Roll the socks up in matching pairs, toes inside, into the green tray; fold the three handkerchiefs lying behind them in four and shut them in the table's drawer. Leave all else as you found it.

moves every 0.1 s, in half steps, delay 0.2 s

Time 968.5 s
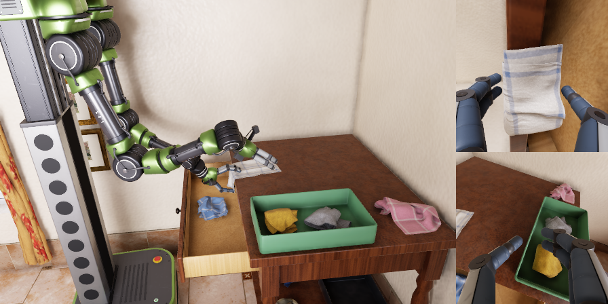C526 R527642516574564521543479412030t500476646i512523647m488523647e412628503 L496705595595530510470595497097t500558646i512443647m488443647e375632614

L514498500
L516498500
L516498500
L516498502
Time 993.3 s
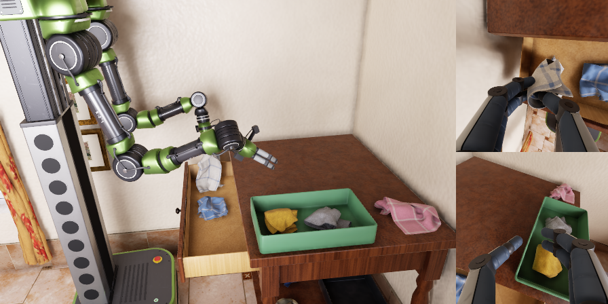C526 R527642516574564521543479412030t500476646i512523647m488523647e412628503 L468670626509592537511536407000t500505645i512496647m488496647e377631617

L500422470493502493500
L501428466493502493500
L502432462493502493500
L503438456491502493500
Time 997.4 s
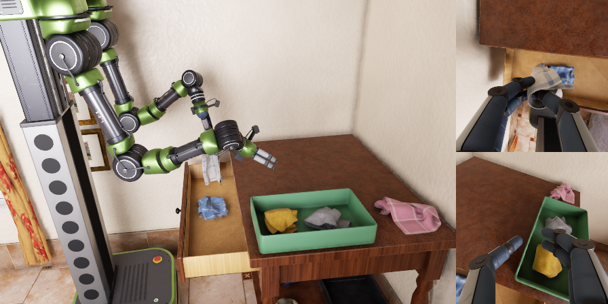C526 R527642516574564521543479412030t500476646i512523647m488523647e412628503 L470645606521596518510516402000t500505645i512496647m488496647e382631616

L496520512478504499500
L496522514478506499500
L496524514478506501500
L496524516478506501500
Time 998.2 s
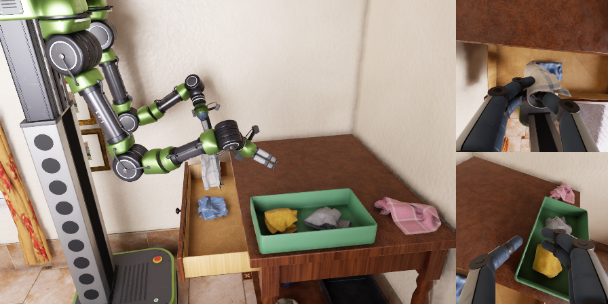C526 R527642516574564521543479412030t500476646i512523647m488523647e412628503 L470652609521598494505493400000t500505645i512496647m488496647e378631618

L494532544479504507500
L493532546481502507500
L493530547
L493530547493500505500
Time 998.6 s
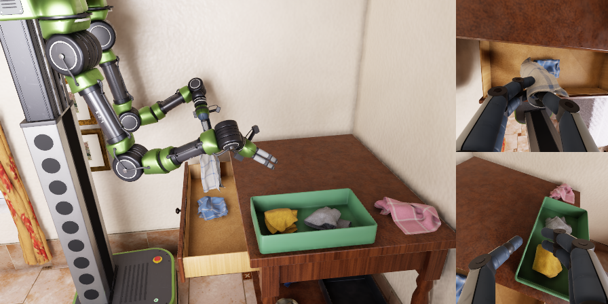C526 R527642516574564521543479412030t500476646i512523647m488523647e412628503 L469657615517597482503481402000t500504645i512496647m488496647e379631619

L493530547499500504500
L491530547503500505500
L493528547
L493526549506500503500
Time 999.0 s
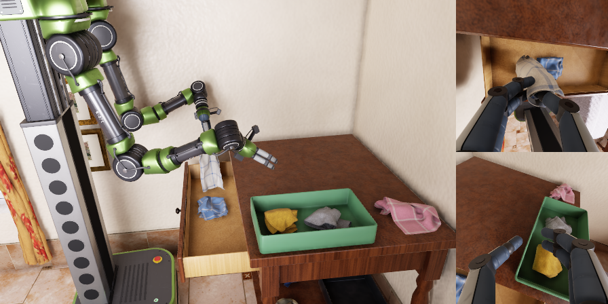C526 R527642516574564521543479412030t500476646i512523647m488523647e412628503 L468662622515596478504477403000t500504645i512496647m488496647e380631621

L493524545506500503500
L494522542
L495518536504498503500
L496512530
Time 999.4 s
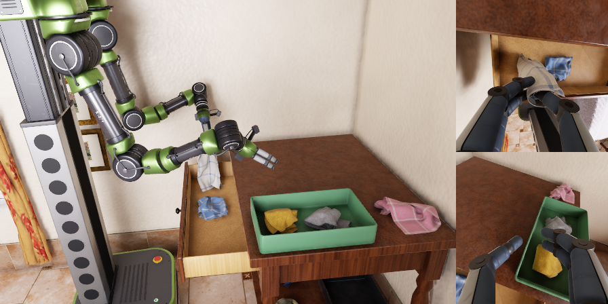C526 R527642516574564521543479412030t500476646i512523647m488523647e412628503 L467666629513597480504480402000t500504645i512496647m488496647e382631623

L495508518502500502500
hold
L497500504
hold
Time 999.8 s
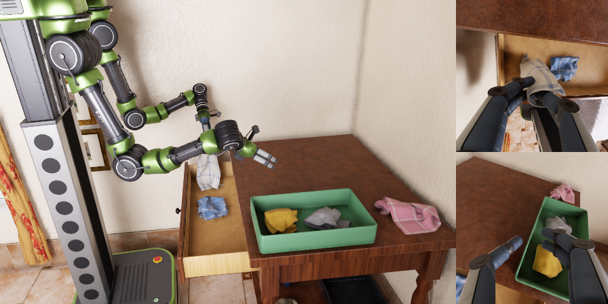C526 R527642516574564521543479412030t500476646i512523647m488523647e412628503 L467668634512598482505481402000t500504645i512496647m488496647e382630624

hold
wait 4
L499490496503500496500
L497478491505500493500
L496462485510502489500
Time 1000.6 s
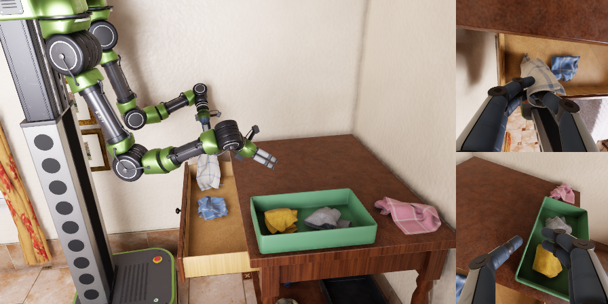C526 R527642516574564521543479412030t500476646i512523647m488523647e412628503 L467668634512598482504481402000t500504645i512496647m488496647e383630624

L497450479513502484500
L496440475515504480500
L496434473518504476500
L496434473523506471500
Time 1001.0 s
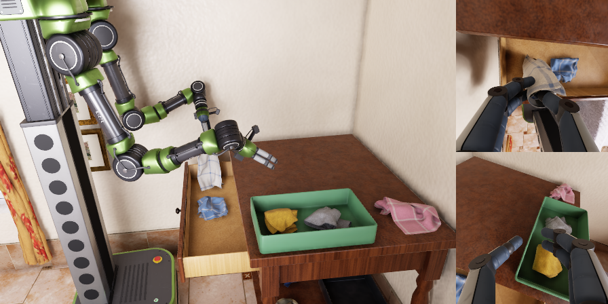C526 R527642516574564521543479412030t500476646i512523647m488523647e412628503 L467664632516598486503485401000t500504645i512496647m488496647e381631622

L493440477525510469500
L492454483525516469500
L492468487524522471500
L493478491524526473500
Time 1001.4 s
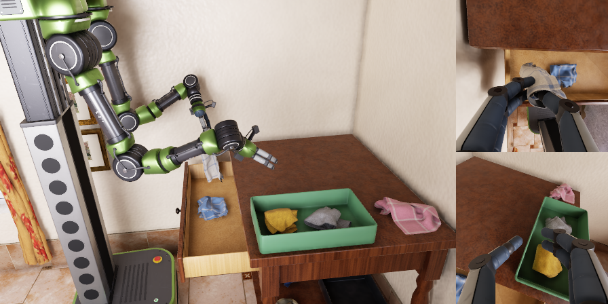C526 R527642516574564521543479412030t500476646i512523647m488523647e412628503 L467654629530595496499496400000t500505645i512496647m488496647e375632619

L495482493524530475500
L493486495524530475500
L493486495524530475500
L493488495524530475500
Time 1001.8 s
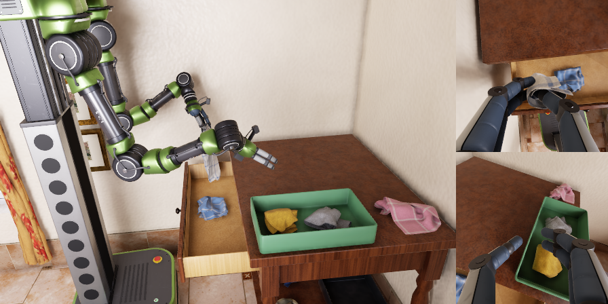C526 R527642516574564521543479412030t500476646i512523647m488523647e412628503 L466650627544590503486510401000t500505645i512497647m488496647e369632617

L493488495524530475500
L492492497524530475500
L492492497524530475500
L492494499526530478500
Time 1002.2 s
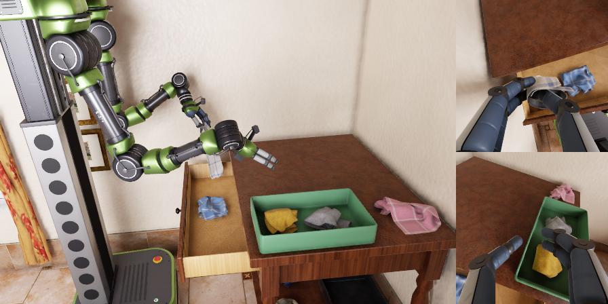C526 R527642516574564521543479412030t500476646i512523647m488523647e412628503 L466648626556583506473525407000t500505645i512497647m488495647e364632615

L492494499526530478500
L494494499526530478500
L494496499525530479500
L494496499529530484500
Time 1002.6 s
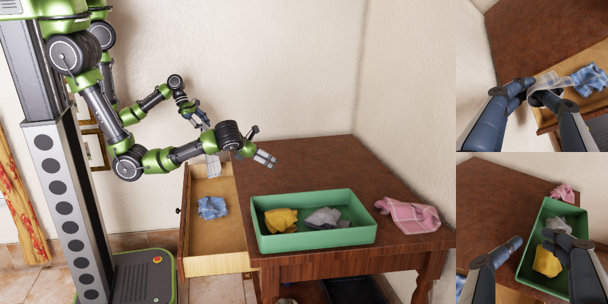C526 R527642516574564521543479412030t500476646i512523647m488523647e412628503 L465647626567574507463541417000t500505645i512497646m488495647e358631614

L496496499532530489500
L496496499536530491500
L496498499535528493500
L494498501535528495500
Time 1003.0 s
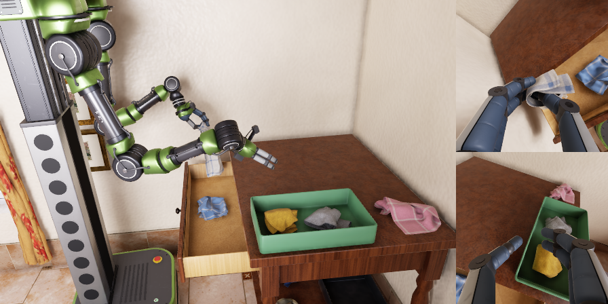C526 R527642516574564521543479412030t500476646i512523647m488523647e412628503 L465646626575566506455556431000t500505645i512497646m488495647e354631613

L494498501535528495500
L494498501537528495500
L496498501537528495500
L496498501537528495500
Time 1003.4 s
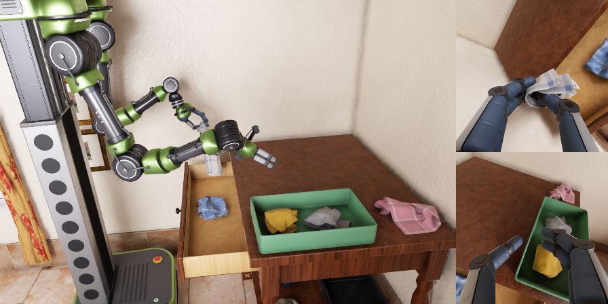C526 R527642516574564521543479412030t500476646i512523647m488523647e412628503 L465646626578563506448569450000t500505645i512498646m488495647e353631613

L495498503537528495500
L496498501535526493500
L498498502535528495500
L497496504535528497500
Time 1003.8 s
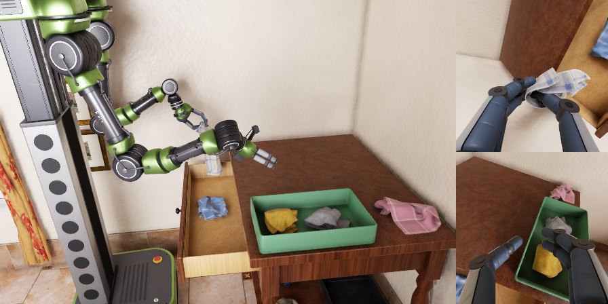C526 R527642516574564521543479412030t500476646i512523647m488523647e412628503 L464645626580559506444578473000t500505645i512498646m488495647e350630613

L497496504534528503500
L497496504535528507500
L499494504535528509500
L500494502535528511500
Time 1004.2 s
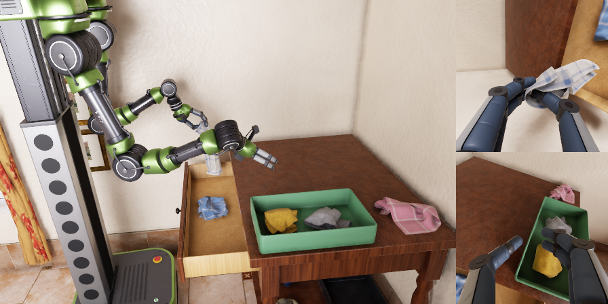C526 R527642516574564521543479412030t500476646i512523647m488523647e412628503 L464645627582557505443582496000t500505645i512498646m488495647e349630614

L499494504533528511500
L499494504532528513500
L499494504532528513500
L501492504534528513500
